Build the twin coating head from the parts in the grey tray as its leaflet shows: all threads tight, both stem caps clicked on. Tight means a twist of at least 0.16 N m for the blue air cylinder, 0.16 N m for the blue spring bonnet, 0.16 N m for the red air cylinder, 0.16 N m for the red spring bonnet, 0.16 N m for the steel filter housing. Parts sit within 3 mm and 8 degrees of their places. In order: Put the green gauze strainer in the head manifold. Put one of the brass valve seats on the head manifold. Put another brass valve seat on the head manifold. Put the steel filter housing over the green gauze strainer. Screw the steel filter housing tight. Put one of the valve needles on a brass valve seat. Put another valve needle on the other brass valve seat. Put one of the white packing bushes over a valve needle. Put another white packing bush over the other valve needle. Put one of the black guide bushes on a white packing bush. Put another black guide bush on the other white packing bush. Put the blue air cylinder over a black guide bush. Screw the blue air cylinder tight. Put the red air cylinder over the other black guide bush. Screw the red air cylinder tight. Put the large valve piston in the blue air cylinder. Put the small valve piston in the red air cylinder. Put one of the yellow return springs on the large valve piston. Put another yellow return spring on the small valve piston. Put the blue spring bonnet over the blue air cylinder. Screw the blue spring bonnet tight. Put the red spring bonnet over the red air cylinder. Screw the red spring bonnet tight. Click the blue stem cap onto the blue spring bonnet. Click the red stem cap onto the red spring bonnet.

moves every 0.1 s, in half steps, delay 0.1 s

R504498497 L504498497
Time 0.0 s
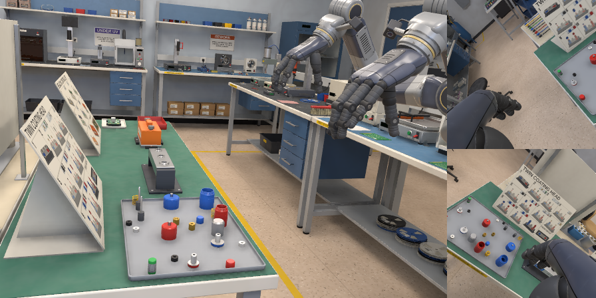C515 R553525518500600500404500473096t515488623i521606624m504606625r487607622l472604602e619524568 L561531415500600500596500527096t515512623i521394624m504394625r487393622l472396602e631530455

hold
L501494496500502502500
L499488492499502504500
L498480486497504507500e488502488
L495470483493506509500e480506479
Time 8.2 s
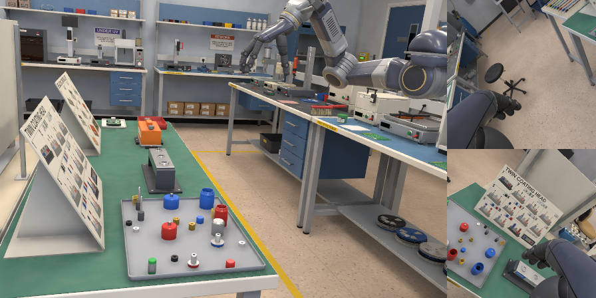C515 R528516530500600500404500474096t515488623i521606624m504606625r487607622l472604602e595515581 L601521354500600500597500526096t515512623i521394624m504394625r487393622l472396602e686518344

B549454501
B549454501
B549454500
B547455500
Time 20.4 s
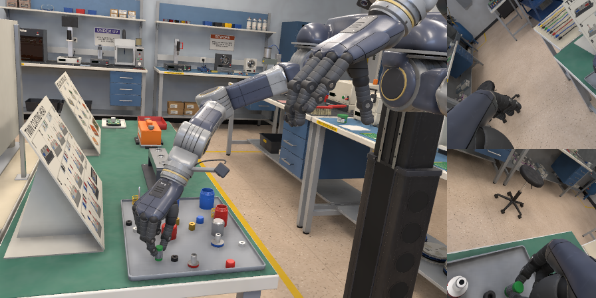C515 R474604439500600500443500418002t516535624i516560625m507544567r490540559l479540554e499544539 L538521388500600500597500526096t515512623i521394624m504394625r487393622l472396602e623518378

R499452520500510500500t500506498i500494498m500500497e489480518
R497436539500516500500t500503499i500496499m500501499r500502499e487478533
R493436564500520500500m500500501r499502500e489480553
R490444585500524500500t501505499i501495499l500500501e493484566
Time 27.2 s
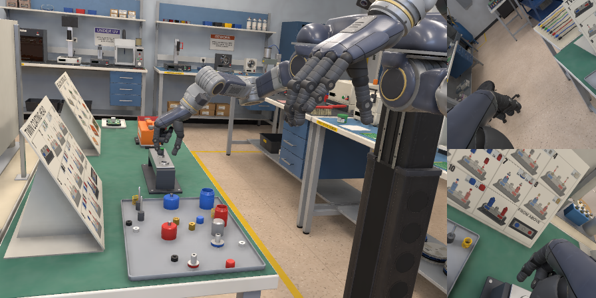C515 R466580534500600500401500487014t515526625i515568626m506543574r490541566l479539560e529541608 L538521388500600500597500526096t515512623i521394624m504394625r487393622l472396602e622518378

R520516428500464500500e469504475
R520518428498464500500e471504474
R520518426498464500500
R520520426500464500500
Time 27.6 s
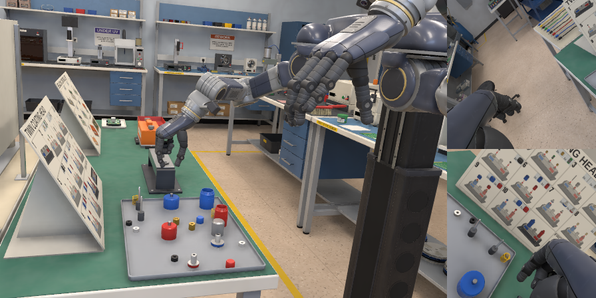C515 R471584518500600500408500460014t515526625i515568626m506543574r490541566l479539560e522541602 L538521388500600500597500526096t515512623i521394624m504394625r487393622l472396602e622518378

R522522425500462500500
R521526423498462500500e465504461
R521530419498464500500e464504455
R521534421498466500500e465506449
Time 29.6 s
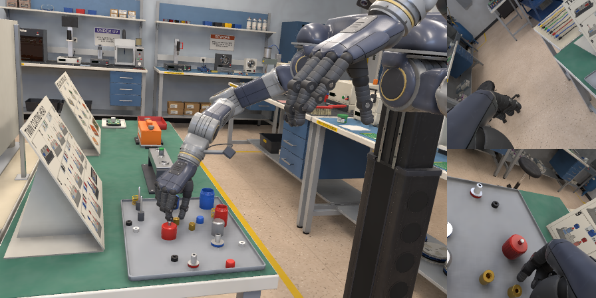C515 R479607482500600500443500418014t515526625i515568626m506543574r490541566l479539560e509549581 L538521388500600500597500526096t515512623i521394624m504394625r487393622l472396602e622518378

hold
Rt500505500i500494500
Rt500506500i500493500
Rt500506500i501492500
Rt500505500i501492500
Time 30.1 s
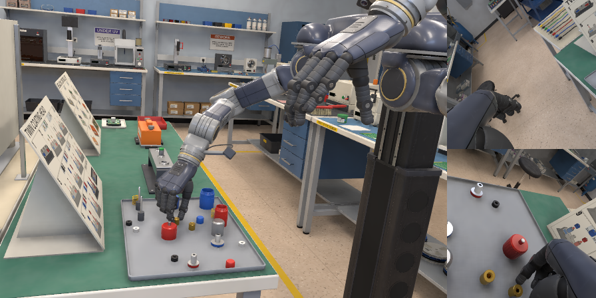C515 R479607482500600500443500418007t515531625i515562626m506543574r490541566l479539560e509549580 L538521388500600500597500526096t515512623i521394624m504394625r487393622l472396602e622518378

Rt500505500
Rt501504499i501494498
Rt501509497i502491496m500500497r500500498l501501498
Rt501511496i502489495r500500497
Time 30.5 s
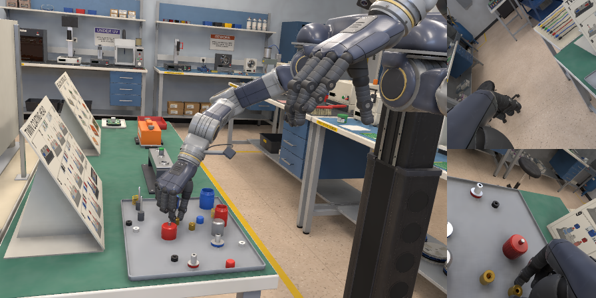C515 R479607482500600500443500418004t515532625i516559626m506544574r490541566l479539560e509549580 L538521388500600500597500526096t515512623i521394624m504394625r487393622l472396602e622518378

Rm500500497r500500497l501500497
Rt500512496i501488496m500500497r500500497l500500497
Rt500509498i501491498m500500497r500500497
Rt500506499i501494499m500500497r500500497l500500498
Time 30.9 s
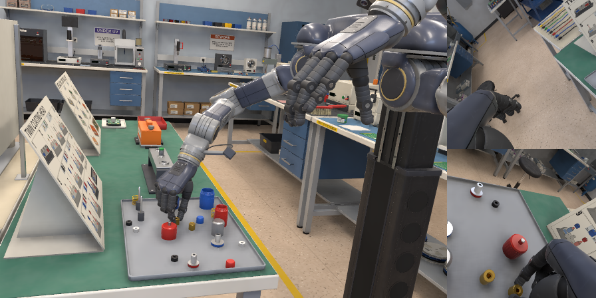C515 R479607482500600500443500418003t515533624i516558626m506544570r490540562l479539556e509549580 L538521388500600500597500526096t515512623i521394624m504394625r487393622l472396602e622518378

Rm500500497r500501498l500501498
R500496502
R500486502l500501500e494488503
R501470506500504500500e493484505
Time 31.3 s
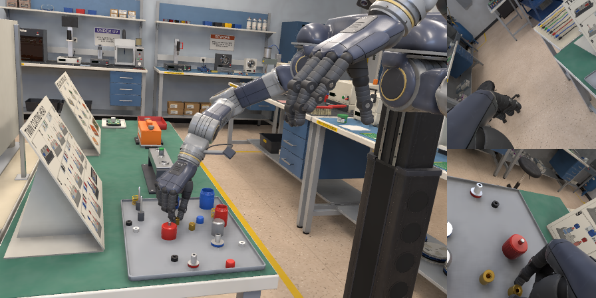C515 R479606482500600500443500418004t515533625i516559626m507544567r490541559l479540554e509549580 L538521388500600500597500526096t515512623i521394624m504394625r487393622l472396602e622518378

R498448523500512500500e499482516
R491432542498522500500m500500501r500500501e505478532
R485430566498528500500i501493498
R482438584500532500500t501508498i501492498r499500500
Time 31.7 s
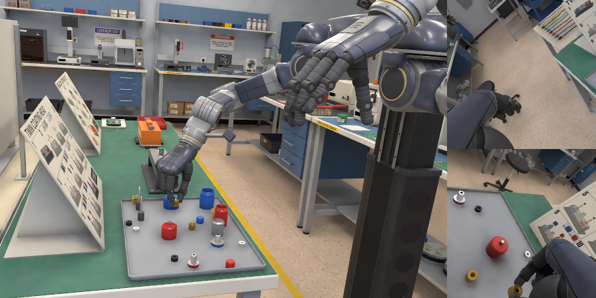C515 R478595488500600500434499425004t515533625i516559626m507544567r490541560l479541554e509545585 L538521388500600500597500526096t515512623i521394624m504394625r487393622l472396602e623518378

R477448593502534500500t501509497i501490497m500500499r499501499l500500499
R476458597502536500500t501510497m500501498r500501498l500500498e536480555
R478464597500536498500t501511497i502488496m500500497r500501497l500501498e539480552
R478468595500536498500t500511497m500500497l500501498e543484547
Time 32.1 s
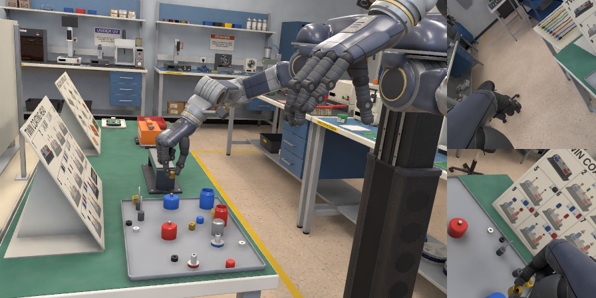C515 R473584508500600500417500445004t516533625i516559626m507544566r490542559l478541553e516541597 L538521388500600500597500526096t515512623i521394624m504394625r487393622l472396602e622518378

R478474595502536500500m500500498r500501498e542486542
R478478595502536500500i502488496m500501498
R478480595500536500500t500508498i501491497
R478484595500536500500t500505499i501494498m500500501r500500501l501500501
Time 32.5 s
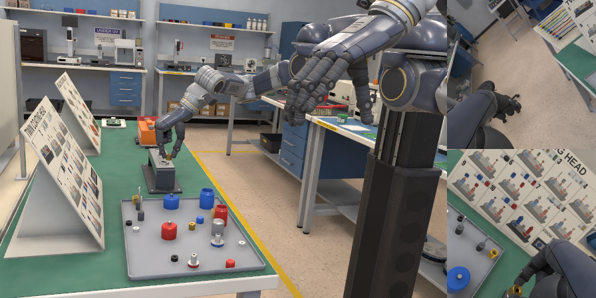C515 R467579529500600500405500469004t516533625i516558626m507545563r490543556l478542551e526539607 L538521388500600500597500526096t515512623i521394624m504394625r487393622l472396602e622518378

R478486595502536500500t500506498m500499503r500499502l501499502e537490526
R476490597502538500500m500499503r500499502e535488524
R477494601500538500500m500499503r500499502l500499502e536494518
R477498603500536500500e535498516
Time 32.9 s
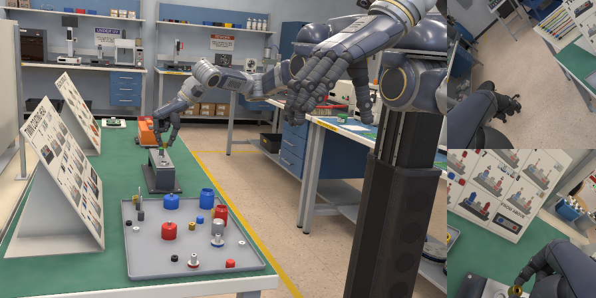C515 R462576550500600499400500497004t515533624i516559626m507544566r490542559l479541553e535537612 L538521388500600500597500526096t515512623i521394624m504394625r487393622l472396602e622518378

R476504606502534502500e533500513
R475512604502534502500e528502509
R478522595500530500500e523504506
R482530582500524500500i500493498
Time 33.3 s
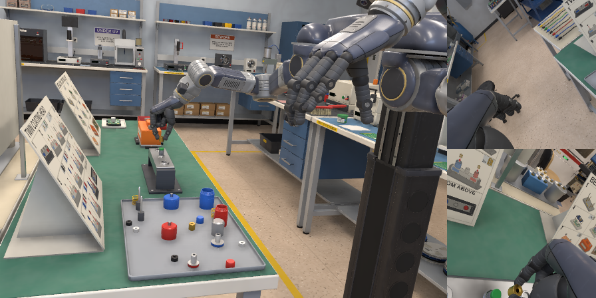C515 R456578572500600500403500523004t515533624i516559626m507544567r490542560l478540554e543538616 L538521388500600500597500526096t515512623i521394624m504394625r487393622l472396602e622518378

R487528557500516500500
R495522531500510500500i501493498
R498510513
R500502502
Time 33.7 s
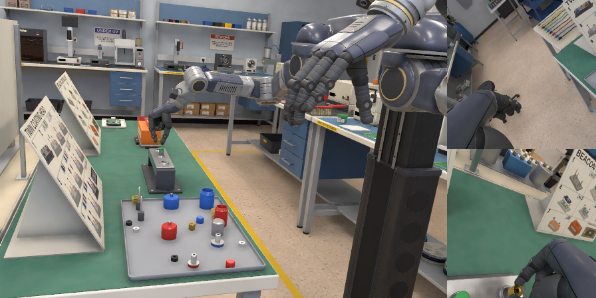C515 R454584583501600499406501533004t515533624i516559626m507544567r490542560l478540554e546540616 L538521388500600500597500526096t515512623i521394624m504394625r487393622l472396602e622518378

hold
hold
R502506500
R500514500
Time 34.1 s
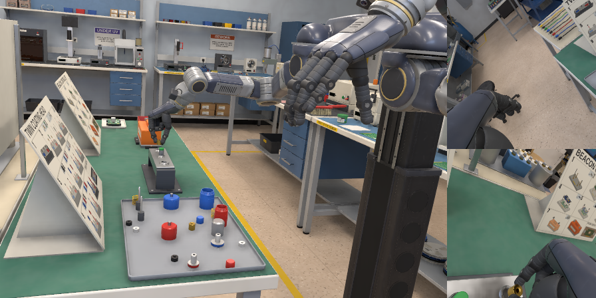C515 R454584583500600500406500533004t515533624i516559626m507544567r490542560l478540554e546540616 L538521388500600500597500526096t515512623i521394624m504394625r487393622l472396602e622518378

R500518500
R500518500
R500514500
R502508500
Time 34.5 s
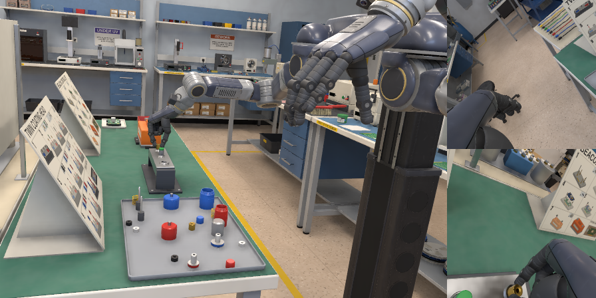C515 R453588583500600500406500533004t515533624i516559626m507544567r490542560l478540554e546542615 L538521388500600500597500526096t515512623i521394624m504394625r487393622l472396602e622518378

R502504500
hold
hold
hold
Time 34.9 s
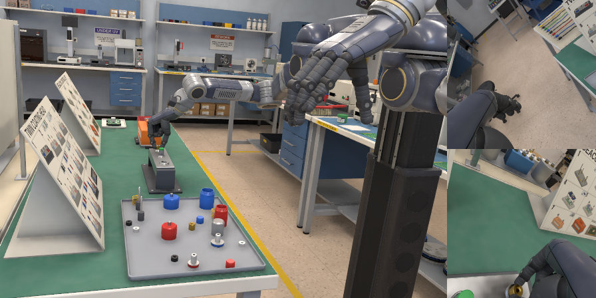C515 R453589583500600500406500533004t515533624i516559626m507544567r490542560l478540554e547543614 L538521388500600500597500526096t515512623i521394624m504394625r487393622l472396602e622518378

Rt500503499i500496499
Rt500499500i500499500
Rt500499500i500502500
Rt500497500i500503500
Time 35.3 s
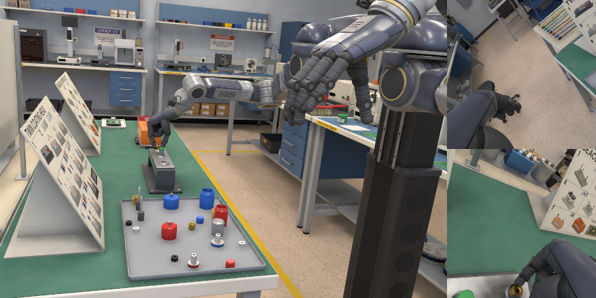C515 R453589583500600500406500533005t515532624i515560627m507544567r490542560l478540554e547543614 L538521388500600500597500526096t515512623i521394624m504394625r487393622l472396602e622518378

Rt500496500i500504500
Ri499505500
Rt500499500i499504499m500500502r500500502l500499502
Rt500501500i499502499m500499504l501499504
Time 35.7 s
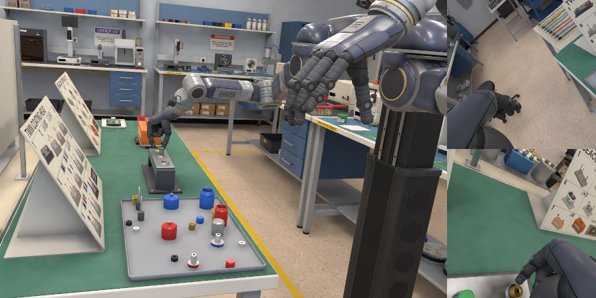C515 R453589583500600500406500533011t515528624i515564626m507544567r490542560l478540554e547543614 L538521388500600500597500526096t515512623i521394624m504394625r487393622l472396602e622518378

Ri500500499
Rm500499503r500500502l501499502
R502492502m499500502l500500502
R502482502r500500502
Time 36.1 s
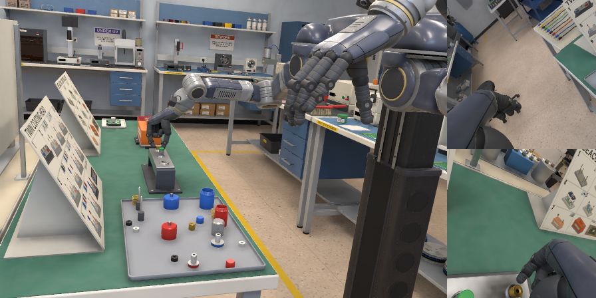C515 R453589583500600500406500533010t515529624i515565625m507542572r490542563l479539558e547543614 L538521388500600500597500526096t515512623i521394624m504394625r487393622l472396602e622518378

R505470493t500497500i500503500m500501502r500500502e493482505
R509464480500496500500e491480506
R517466458500492500500r500499501e488486502
R525474431500490500500r500499501e481494497
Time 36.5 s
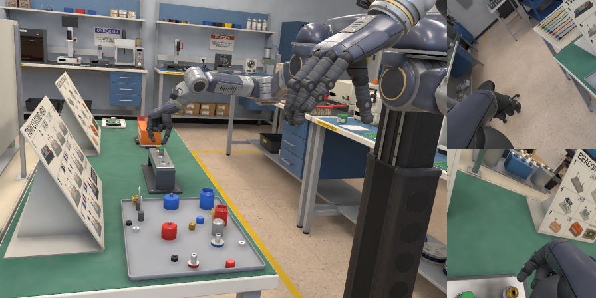C515 R454582580500600500405500532014t515527624i515567625m507543574r490541565l479539559e546540615 L538521388500600500597500526096t515512623i521394624m504394625r487393622l472396602e622518378

R531484411500488500500e472500491
R534492405500486500500e467504485
R534498405500486500500r500500501e465506484
R534502405500484500500e460508478
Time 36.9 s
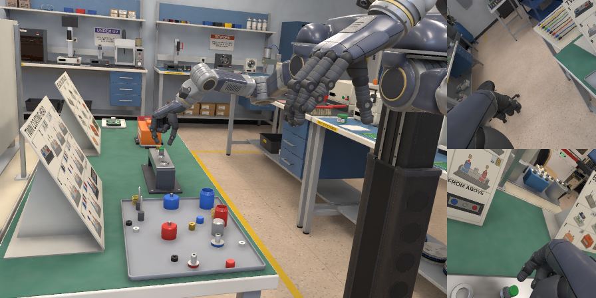C515 R461579561500600500403500522015t515526624i515568625m507543574r490540565l479539559e540540614 L538521388500600500597500526096t515512623i521394624m504394625r487393622l472396602e622518378

R534506405500484500500e455512473
R534508405500482500500e452512468
R534510403500482500500e449512462
R534512405500482500500e448514456
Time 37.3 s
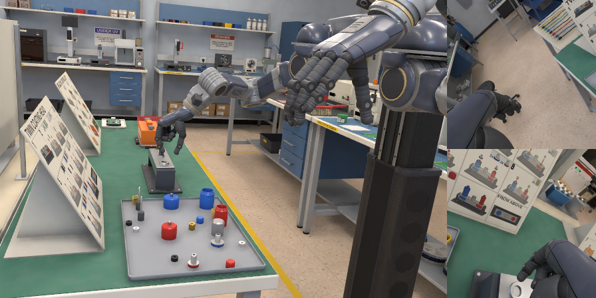C515 R468581540500600500400499510015t515526624i515568625m507543574r490541566l479539559e531542608 L538521388500600500597500526096t515512623i521394624m504394625r487393622l472396602e622518378

R534514405500482498500e448516454
R534516405498484498500e446514446
R535516407498484500500e449514440
R535518407500482500500e452516435
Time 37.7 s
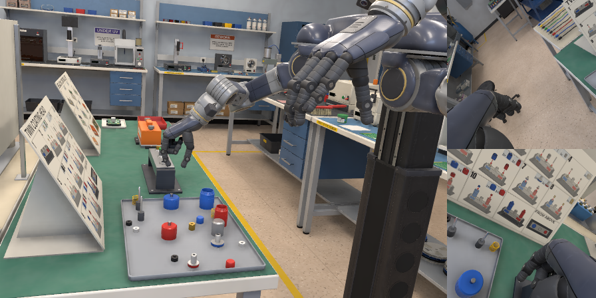C515 R475584518500600500400500497015t515526624i515568625m507543574r490541566l479539559e519545598 L538521388500600500597500526096t515512623i521394624m504394625r487393622l472396602e622518378

R533522407500482500500e456516431
R533524407500484500500e459516428
R533526409498486500500e467516425
R533530409498486500500e473516424
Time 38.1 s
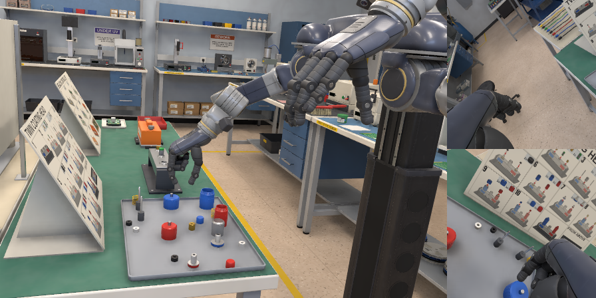C515 R482589498500600500401500484015t515526624i515568625m507543574r490541566l479539559e509548582 L538521388500600500597500526096t515512623i521394624m504394625r487393622l472396602e622518378

R530532416500486500500e479516426
R528534424500488500500e487516433
R522532441498492500500e493514448
R516524465498494500500
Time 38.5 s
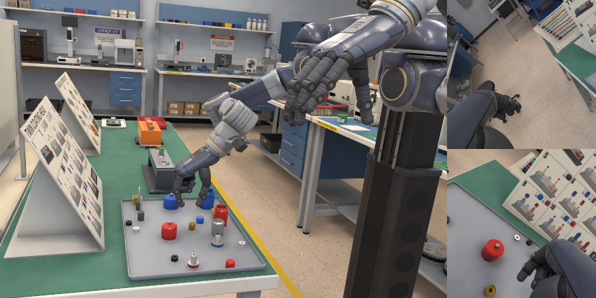C515 R488597480500600501403501475015t515526624i515568625m507543574r490541566l479539559e505552566 L538521388500600500597500526096t515512623i521394624m504394625r487393622l472396602e622518378

R507514485
hold
R502500502
hold
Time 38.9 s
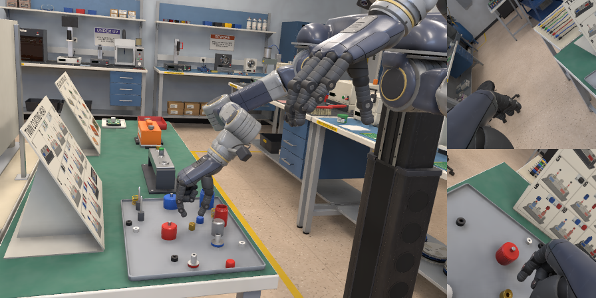C515 R490600476500600500404500473015t515526624i515568625m507543574r490541566l479539559e504553562 L538521388500600500597500526096t515512623i521394624m504394625r487393622l472396602e622518378

hold
R501506504
R501514504
R501524506
R503530504
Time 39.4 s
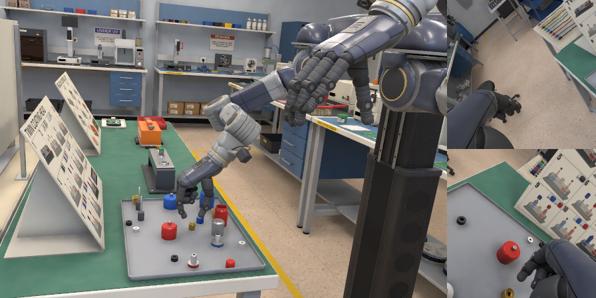C515 R490601476500600500404500473015t515526624i515568625m507543574r490541566l479539559e505554562 L538521388500600500597500526096t515512623i521394624m504394625r487393622l472396602e622518378

R502526502
R502516502
R502508502
hold
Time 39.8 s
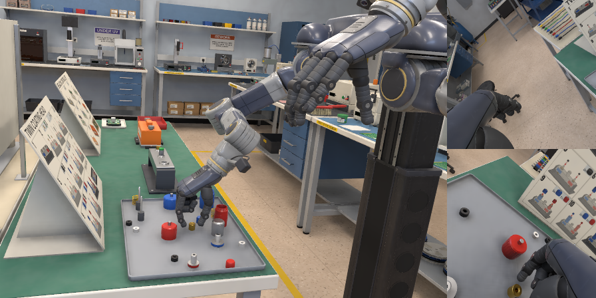C515 R490607476500600500404500473015t515526624i515568625m507543574r490541566l479539559e507556562 L538521388500600500597500526096t515512623i521394624m504394625r487393622l472396602e622518378

R501498504
Rt500504500i500497500
Rt500505500i500496500
Rt500505500i500496500
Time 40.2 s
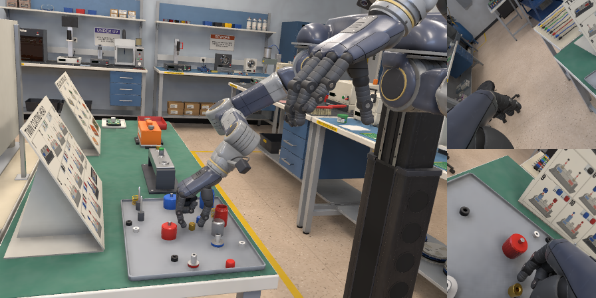C515 R490607476500600500404500473014t515527624i515567625m507543574r490541566l479539559e507557563 L538521388500600500597500526096t515512623i521394624m504394625r487393622l472396602e622518378

Rt500504500i500496500
Rt500504500i500496500
Rt500504500i500496500
Rt500505500i501495500
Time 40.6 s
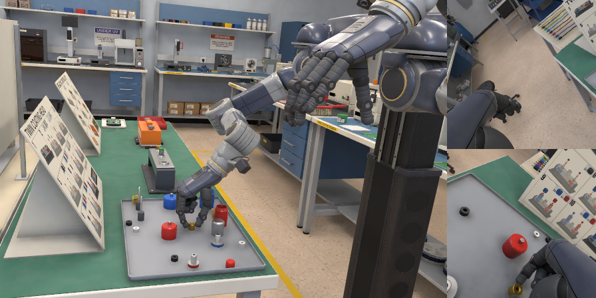C515 R490607476500600500404500473005t515533625i515562625m507543574r490541566l479539559e507556563 L538521388500600500597500526096t515512623i521394624m504394625r487393622l472396602e622518378

Rt500503499i500497499r500500499
Rt501507497i501493497m500500498r500500498l500500498
Rt501510496i501491496m500500497r500500497l501500497
Rm500500497r500500497
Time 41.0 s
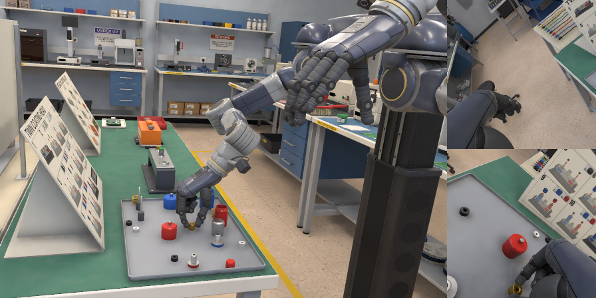C515 R490607476500600500404500473003t515534624i516560625m507543574r490541565l479539559e507556563 L538521388500600500597500526096t515512623i521394624m504394625r487393622l472396602e622518378

Rm500500497r500500497l501501497
Ri501491498m500500497r500500497
Rm500500497r500500497l500500498
Rm500500497r500500497l500500498
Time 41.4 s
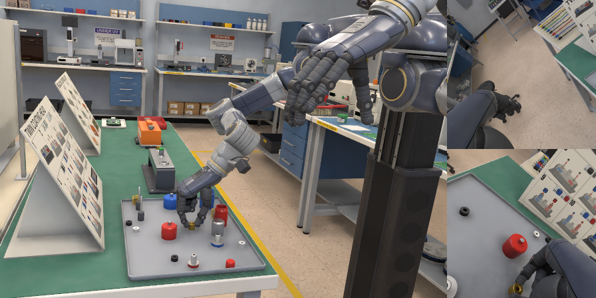C515 R490607476500600500404500473002t515535624i516560625m507544570r490540561l479540555e507556563 L538521388500600500597500526096t515512623i521394624m504394625r487393622l472396602e622518378

hold
Rm500500497r500501497l500501498
hold
Rm500500497l500501498
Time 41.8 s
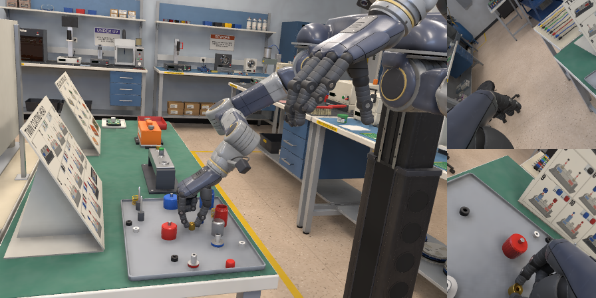C515 R490607476500600500404500473002t515535624i516560625m507544566r491541558l479541552e507556563 L538521388500600500597500526096t515512623i521394624m504394625r487393622l472396602e622518378

Rm500501498r499501499
R501500504
hold
Rm500500499r500501499
R502492502e493492497
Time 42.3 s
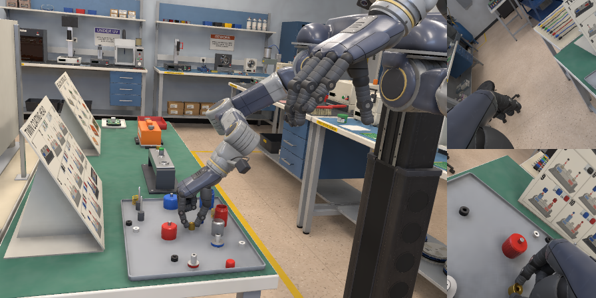C515 R490607477500600500404500473003t515535624i516560625m507545563r490542556l478541551e507557563 L538521388500600500597500526096t515512623i521394624m504394625r487393622l472396602e622518378

R500478502e489486498
R496460513
R489440532
R481432556
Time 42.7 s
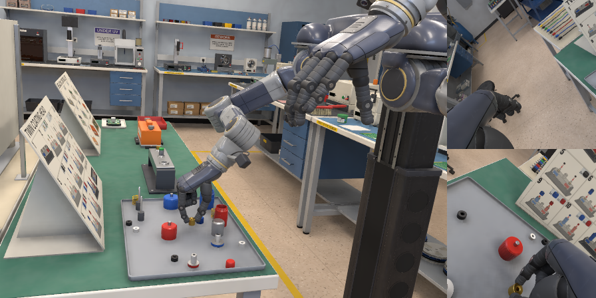C515 R489603477500600500404500473003t515535624i516560625m507545563r490543556l478541551e505554563 L538521387500600500597500526096t515512623i521394624m504394625r487393622l472396602e622518378

R475438577e505466574
R469450593e517466588
R466460597e532472594
R464468599e544474594
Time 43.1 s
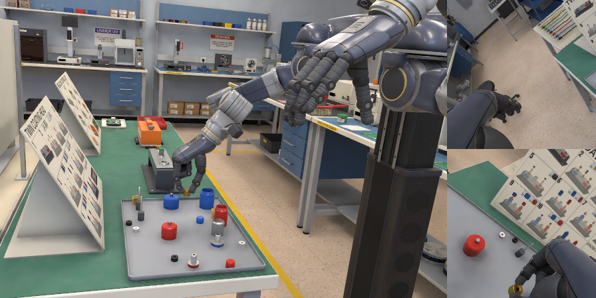C515 R484589493500600500404500473003t515535624i516560625m507545563r490543556l478541551e507548579 L538521388500600500597500526096t515512623i521394624m504394625r487393622l472396602e622518378

R465474601e552472591
R465478601e559474585
R465482601e564474576
R463486604e568476567
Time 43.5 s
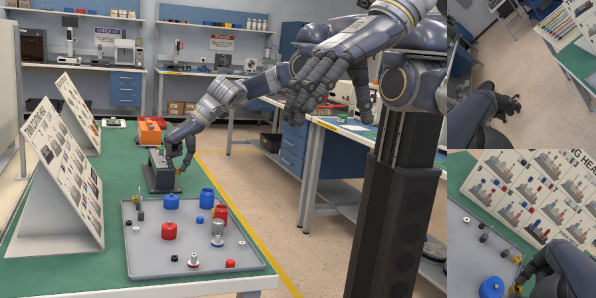C515 R476584514500600500404500473003t515535624i516560625m507545563r490543556l478541551e518542599 L538521388500600500597500526096t515512623i521394624m504394625r487393622l472396602e622518378

R463492604e569478557
R464498599t502508498e565480548
R467502593e557484537
R474506575e543488525
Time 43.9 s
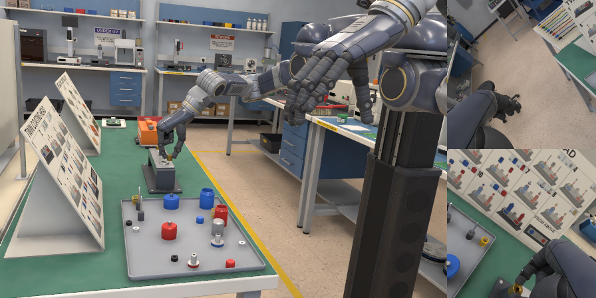C515 R467582536500600500404500473003t515535624i516560625m507545563r490543556l478541551e533537612 L538521388500600500597500526096t515512623i521394624m504394625r487393622l472396602e622518378

R482510550
R492508526
R498504511
hold
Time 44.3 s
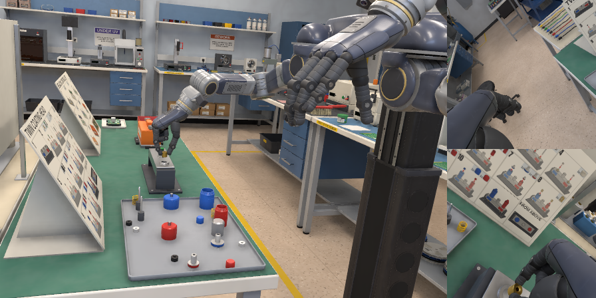C515 R463584548500600500404500473003t515534624i516560625m507545563r490543556l478541551e540536615 L538521388500600500597500526096t515512623i521394624m504394625r487393622l472396602e622518378

hold
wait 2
R502498500
R504498497
hold
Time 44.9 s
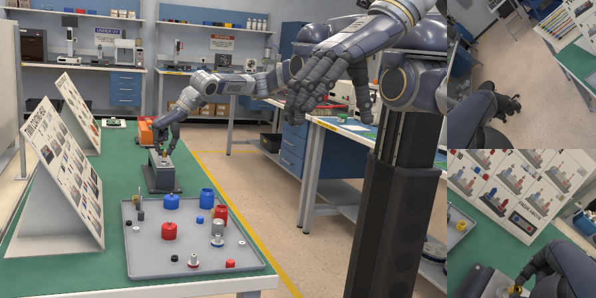C515 R463584548500600500404500473003t515534624i516560625m507545563r490543556l478541551e540536615 L538521388500600500597500526096t515512623i521394624m504394625r487393622l472396602e622518378

hold
hold
R500506502
R500514502
R503518504
